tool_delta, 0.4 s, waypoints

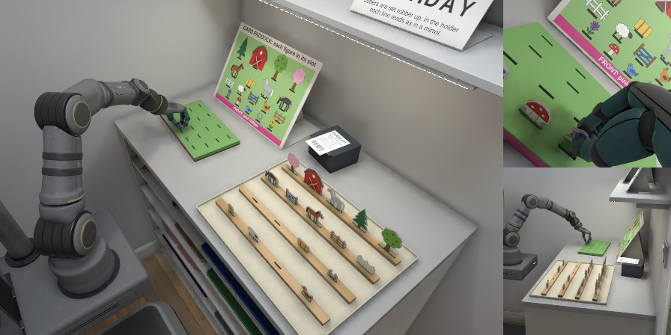R -257 726 998, 3 100 8, 86 -7 51, 0, tips 12 35 104, 17 45 105, 4 47 105. Base. Camera 769, -1 68 73, 100 1 0

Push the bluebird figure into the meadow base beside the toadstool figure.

R501500489500500500500t503512495i499492497m499495498 B501501500
